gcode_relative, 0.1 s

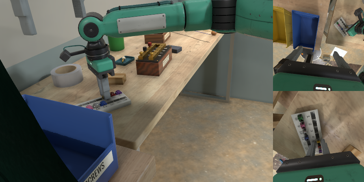R 687 -343 29, -1 0 -100, 82 -57 -1, 22. L 572 -113 315, 0 0 -100, 0 -100 0, 110. Camera 240 201 389, 46 -76 -46, -88 -47 -10

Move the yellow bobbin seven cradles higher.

T1 G91 G1 X0.0 Y0.0 Z0.0 A0.0 B0.0 C0.0 S8.8
